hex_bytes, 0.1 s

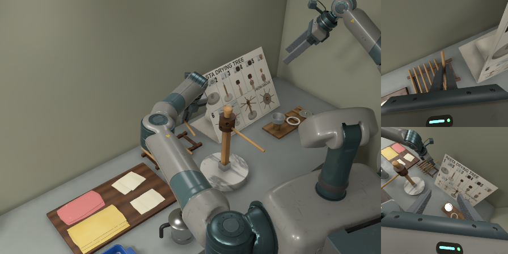R 364 741 1399, -59 79 17, 28 0 96, 85. L -35 1035 1386, -20 91 37, 91 3 42, 9. Base. Camera 1156, 0 61 79, 100 1 0

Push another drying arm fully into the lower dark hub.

80080080080080080056E8468516EF7C08168CFFFF800800800
